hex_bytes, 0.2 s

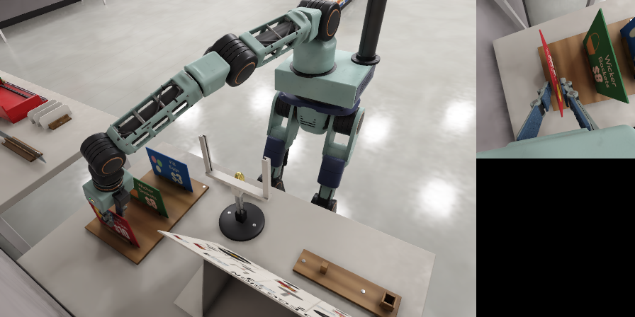R -392 652 511, -31 93 17, 56 3 83, 24. Base. Camera 1513, -6 68 74, 100 8 0

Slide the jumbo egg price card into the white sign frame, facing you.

7FF807829800800800D2A800800800
